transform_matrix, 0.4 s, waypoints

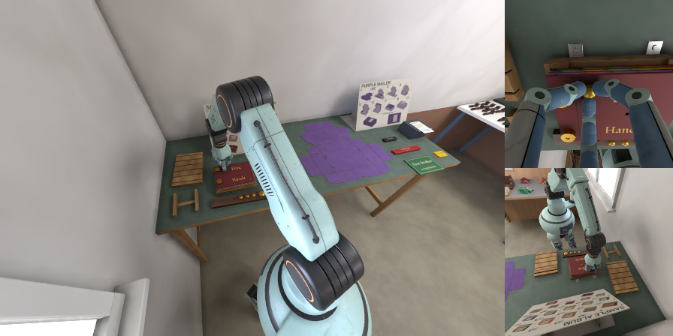R 549 -135 68, -1 0 -100, -88 -48 1, 11, tips 0 -13 146, 12 7 146, -13 7 146. Base. Head -43 50. Camera 27 157 731, 47 -45 -76, -69 -73 0
matrix: 0.480 -0.877 -0.005 0.549 -0.877 -0.480 -0.001 -0.135 -0.001 0.005 -1.000 0.068; gripper: 0.011; thumb: 0.000 -0.013 0.146; index: 0.012 0.007 0.146; middle: -0.013 0.007 0.146
base: 0.000 0.000 0.000
head: -0.757 0.865

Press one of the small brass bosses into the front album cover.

matrix: 0.480 -0.877 -0.005 0.549 -0.877 -0.480 -0.001 -0.135 -0.002 0.005 -1.000 0.061; gripper: 0.000; thumb: 0.000 -0.005 0.142; index: 0.001 0.001 0.139; middle: -0.001 0.001 0.140
head: -0.755 0.865
